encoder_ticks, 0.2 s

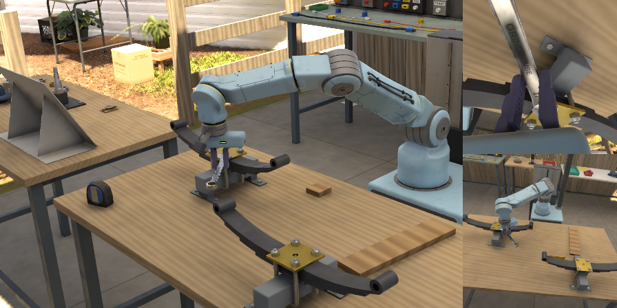R joints -2 53 -54 68 13 93 65, 635 -239 123, -1 -1 -100, 64 -77 0, 18. Torso joints 476. Camera 1645 1115 824, -57 -73 -37, -77 64 -7
2021,2649,1436,2818,2191,3109,2791,18,476

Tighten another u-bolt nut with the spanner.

2034,2670,1414,2787,2207,3140,2875,0,476
